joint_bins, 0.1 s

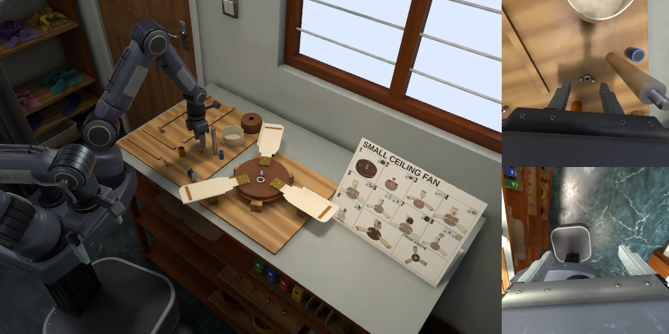R joints -4 7 15 90 -21 90 20, 395 -206 400, 0 0 -100, 0 -100 0, 110. L joints 33 26 -34 113 10 27 -20, 234 516 65, 0 0 -100, 77 -64 0, 48. Torso joints 576. Base. Camera 948 -627 1201, -29 66 -69, 92 39 -1

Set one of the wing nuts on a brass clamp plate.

128 128 128 128 128 128 128 255 132 132 132 128 130 124 126 112 128 128 128 128
